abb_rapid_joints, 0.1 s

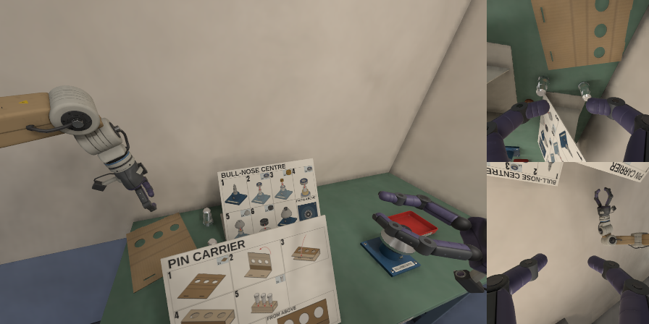R joints 107 72 -118 130 12 14 -4, 386 -124 419, 34 94 0, -94 34 0, 50, tips 0 -34 146, 0 33 146. L joints 138 64 -130 103 -74 19 -3, 401 424 259, 22 -14 -96, 65 76 3, 40, tips 0 28 130, 0 -28 130. Torso joints 583. Base. Head 19 29. Camera 103 30 629, 82 29 -49, 33 -94 0
T_ROB_R: MoveAbsJ [107.4,72.2,-118.5,130.1,11.8,13.7,-4.0], vmax, fine, tool0;
T_ROB_R: g_MoveTo 49.6;
T_ROB_R: Set_thumb [0.0,-33.7,145.9];
T_ROB_R: Set_index [0.0,32.6,146.4];
T_ROB_L: MoveAbsJ [137.7,64.0,-129.9,103.1,-73.5,18.8,-3.4], vmax, fine, tool0;
T_ROB_L: g_MoveTo 39.5;
T_ROB_L: Set_thumb [0.0,28.3,130.0];
T_ROB_L: Set_index [0.0,-27.9,130.3];
Set_torso [583.3];
Set_base [0.0,0.0,0.0];
Set_head [19.1,29.2];

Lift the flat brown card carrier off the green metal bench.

T_ROB_R: MoveAbsJ [107.5,72.2,-118.5,130.1,11.8,13.7,-3.9], vmax, fine, tool0;
T_ROB_R: Set_thumb [0.0,-33.2,146.1];
T_ROB_R: Set_index [0.0,32.7,146.7];
T_ROB_L: MoveAbsJ [136.7,63.6,-131.7,102.0,-72.8,16.8,5.2], vmax, fine, tool0;
T_ROB_L: Set_index [0.0,-28.0,130.2];
Set_base [0.3,0.0,0.0];
